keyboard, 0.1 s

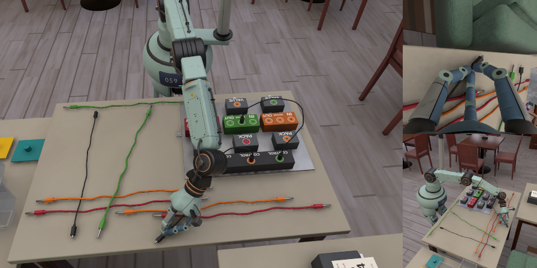R -87 867 359, -48 75 -45, -87 -33 37, 4, tips 0 -5 147, 13 8 148, -7 7 148. Base. Camera 884, 1 76 65, 100 -1 0

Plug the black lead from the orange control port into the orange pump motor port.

> r5 x4 thumb 0 2 -2 index -5 -3 -2 middle 5 -3 -2
